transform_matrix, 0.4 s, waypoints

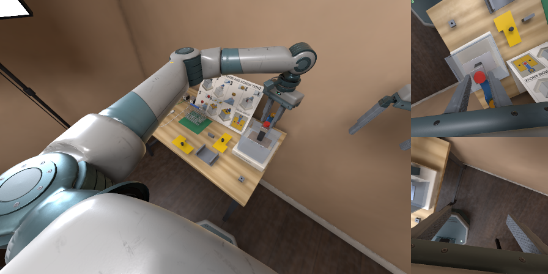R 648 -337 315, 0 0 -100, 0 -100 0, 128. L 638 -3 242, 0 0 -100, 50 87 0, 38. Base. Head 28 51. Camera 124 34 672, 55 30 -78, 47 -88 0
right matrix: 1.000 0.000 -0.002 0.648 0.000 -1.000 0.001 -0.337 -0.002 -0.001 -1.000 0.315; gripper: 0.128
left matrix: -0.866 0.500 -0.003 0.638 0.500 0.866 0.002 -0.003 0.004 0.001 -1.000 0.242; gripper: 0.038
base: 0.000 0.000 0.000
head: 0.492 0.887

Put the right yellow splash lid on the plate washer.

right matrix: 1.000 0.000 0.000 0.648 0.000 -1.000 0.000 -0.337 0.000 0.000 -1.000 0.315
left matrix: -0.868 0.496 -0.002 0.615 0.496 0.868 -0.003 0.052 0.000 -0.003 -1.000 0.251; gripper: 0.036
base: 0.000 -0.001 0.000
head: 0.486 0.883
